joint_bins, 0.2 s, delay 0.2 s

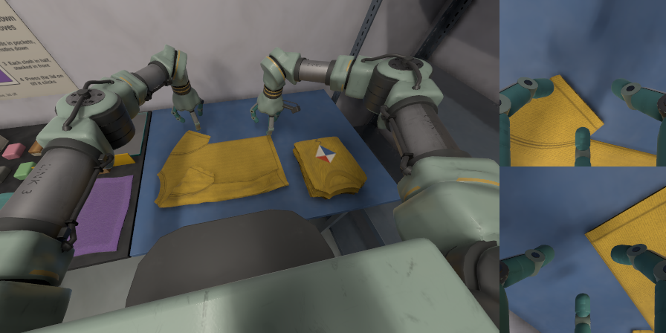R joints 90 30 -99 77 -121 88 87, 626 -192 64, 16 1 -99, -42 90 -6, 66, tips 0 -41 147, 36 21 147, -35 20 146. L joints 87 2 -97 32 -117 90 -38, 704 90 64, 16 0 -99, 74 -67 12, 67, tips 0 42 147, 36 -21 146, -36 -21 147. Torso joints 327. Base. Head -12 54. Camera 99 -16 551, 56 -12 -82, -20 -98 0

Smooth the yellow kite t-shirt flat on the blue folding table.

127 127 129 127 128 130 137 114 128 128 128 127 128 128 128 128 128 127 127 130 125 128 129 149 117 128 127 128 128 128 128 128 128 128 128 128 128 128 128 128
